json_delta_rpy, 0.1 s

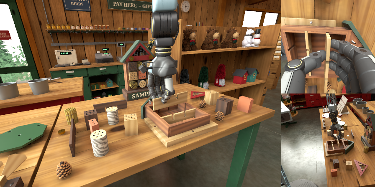R 617 -2 121, 6 -7 -100, 92 -39 8, 2, tips 0 -15 175, 30 11 178, 0 11 178, -30 10 178. Base. Camera 317 434 325, 66 -67 -33, -72 -69 -5

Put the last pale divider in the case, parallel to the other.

{"arm": {"position": {"x": 0.8, "y": -0.7, "z": -1.8}, "rotation": {"roll": -0.4, "pitch": -0.1, "yaw": 0.1}, "grip": 0.00}}
